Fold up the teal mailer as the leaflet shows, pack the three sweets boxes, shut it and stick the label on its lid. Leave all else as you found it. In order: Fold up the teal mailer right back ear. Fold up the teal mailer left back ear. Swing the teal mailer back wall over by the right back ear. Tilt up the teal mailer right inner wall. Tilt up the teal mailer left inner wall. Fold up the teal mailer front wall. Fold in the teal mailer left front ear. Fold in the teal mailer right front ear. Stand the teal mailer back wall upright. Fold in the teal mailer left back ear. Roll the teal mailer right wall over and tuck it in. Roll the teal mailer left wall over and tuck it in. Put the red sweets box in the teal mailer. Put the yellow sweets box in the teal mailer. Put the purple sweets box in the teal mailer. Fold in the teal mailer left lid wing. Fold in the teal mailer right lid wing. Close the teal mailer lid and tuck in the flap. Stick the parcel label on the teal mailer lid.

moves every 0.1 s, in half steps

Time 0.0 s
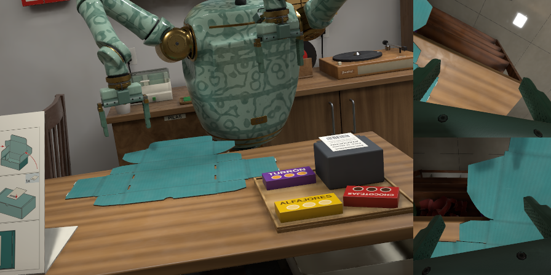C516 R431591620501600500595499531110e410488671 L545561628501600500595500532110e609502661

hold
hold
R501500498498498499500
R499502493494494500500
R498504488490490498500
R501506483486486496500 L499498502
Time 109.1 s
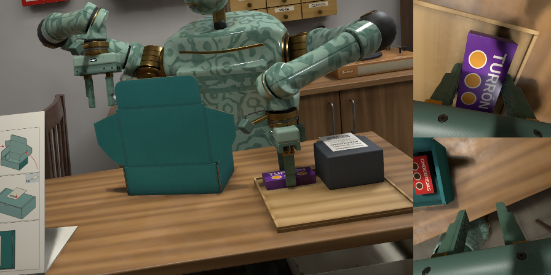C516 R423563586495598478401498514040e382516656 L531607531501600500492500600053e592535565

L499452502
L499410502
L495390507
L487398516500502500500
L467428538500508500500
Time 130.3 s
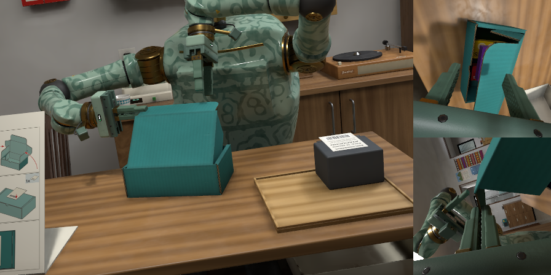C516 R455568575598501478500600501002e374562655 L487561575493592462476461411060e560513568

R500540504402502526500 L400532460e419520501
R498538499402500526500 L404534455501496503500
R499534493403500524500 L439522470
R498530490410500523500 L477508488
R500520496446502514500
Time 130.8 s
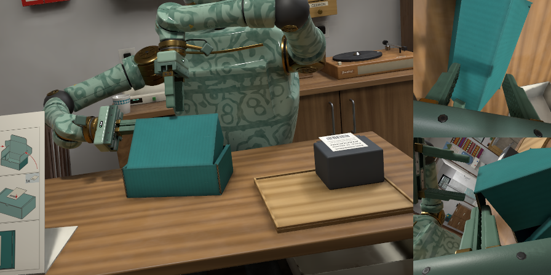C516 R454577574598501479484567427002e375571655 L471566567493593463480462409060e545517569

R503506503492502503500 L502498501497502501500
R503492512541502489500
R504484517569500481500 L500502500
R503488512554500486500 L502512501
L502524501
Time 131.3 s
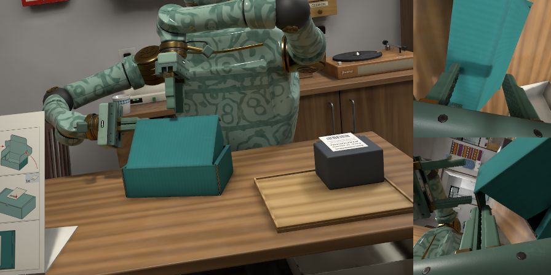C516 R455576577597500478489589455002e374569657 L471568567492592462480462410060e545518568

L500532500
R501500503500500500512 L500530500
R500500500 L500518500
R491498501 L501506503
R453498508499500502500
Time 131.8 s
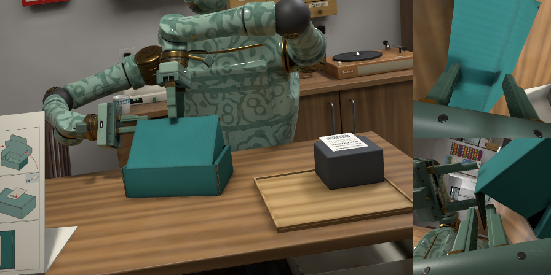C516 R453576577597500478489589455014e374569657 L471573567492592462480462410060e545521567

R414500509502500505500
R411502475515500521500e496464490
R430504434525498539500
R448504407532500548500
R458508400535502552540
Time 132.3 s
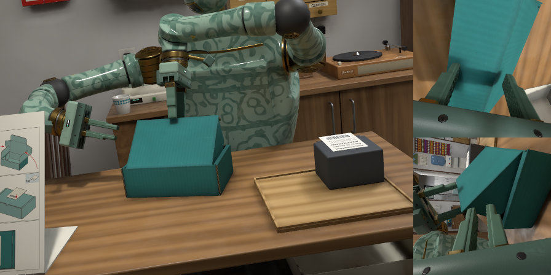C516 R434577563593531481464589471014e375560650 L471573568492592462480462410060e545521567

R472510408536504554540
R488514419535508556540
R505518431532510557540
R514522436530510558539
R517524438530510558500
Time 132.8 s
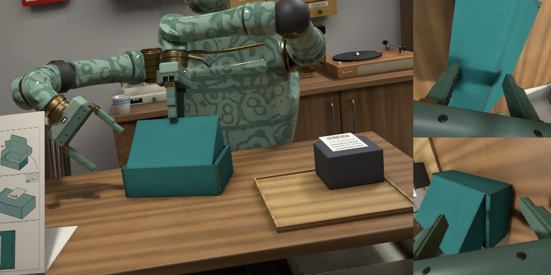C516 R433582544564576491424564497101e388545625 L471573568492592462480462410060e545521567

R519522439531510556500
R529526443531510556500
R540530452527510555500
R562538465522510551500
R584544477518510545500
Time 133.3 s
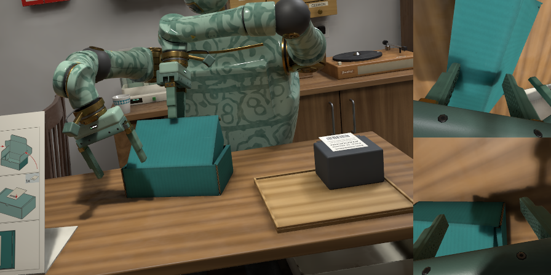C516 R443590532523597507404522516101e419537603 L471573568492592463480462410060e545521567

R597550487515510541500
R596550495512508538500
R571542512509506525500
R542530529
R515514526501500503500
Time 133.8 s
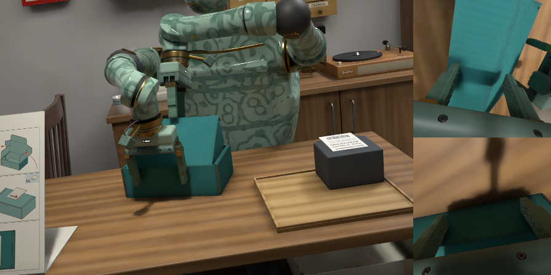C516 R461600535501599513403498522101e439541596 L472573567492592463480462410060e545521567

hold
R503500503
hold
L500500500
R501498503 L501502498
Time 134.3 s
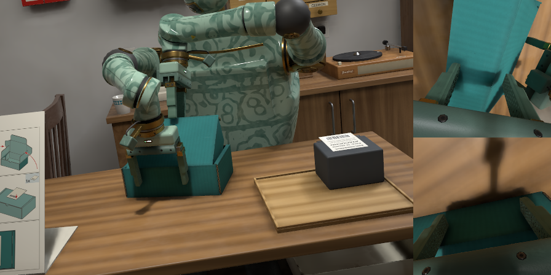C516 R461601535501599513403498522101e437540597 L471573567492592463480462410060e545521567

L502516490
L503530482500502500500
L502536475
L500536474
L498536480
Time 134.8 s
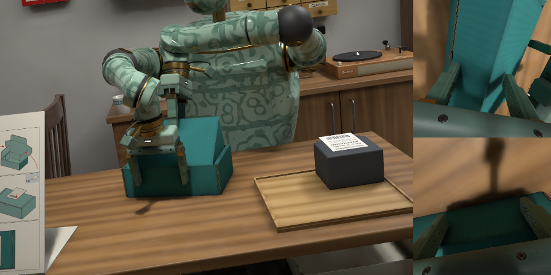C516 R461601535501599513403498522101e437540597 L471580563492593463479462410060e545525565

L500536485
L500534494
L503532499
L502524501
hold
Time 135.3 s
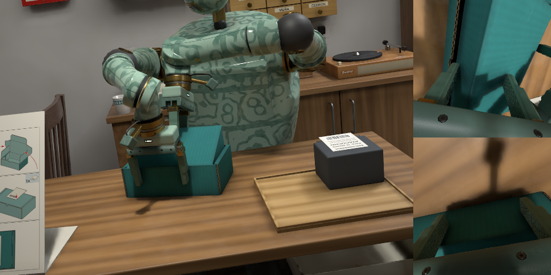C516 R461601535501599513403498522101e437540597 L471587562492592462479461410061e545530563

hold
hold
L501506503519500495503
L502508505537500490500
L503510508543500490500
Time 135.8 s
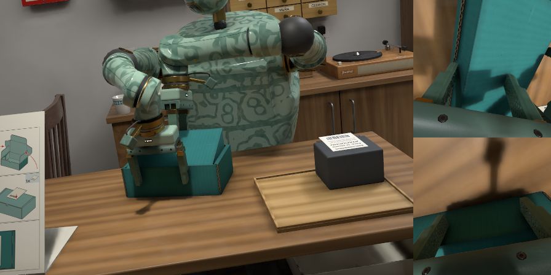C516 R461601535501599513403498522101e437540597 L471588563495597477478477405064e545532563

L502514510539500490500
L503516508532500492500
L503516508525500493500
L502514505519500495500
L502514505517500496500
